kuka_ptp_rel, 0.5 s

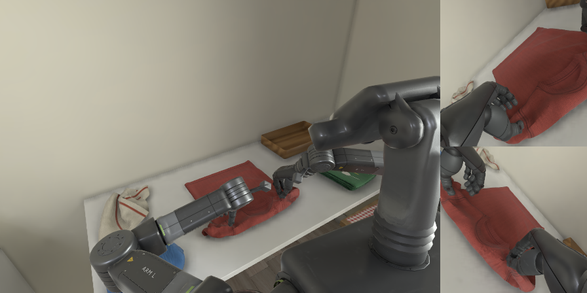R joints 81 49 -72 120 -125 71 -136, 499 -128 57, 0 0 -100, 89 45 0, 0, tips 15 42 125, 21 47 125, 6 52 126, -12 47 122, -28 49 109. L joints 82 35 -79 121 41 -94 82, 487 90 43, 0 0 -100, -100 -4 0, 32, tips 15 -24 124, 21 -71 125, 4 -71 125, -12 -73 122, -27 -75 109. Torso joints 173. Base. Camera -69 292 675, 81 -28 -51, -35 -93 -5

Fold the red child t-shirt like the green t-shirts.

L: PTP_REL {A1 -2.13, A2 0.12, A3 -1.24, A4 -0.58, A5 -2.70, A6 1.56, A7 0.36}
L: GRIP(36.3)
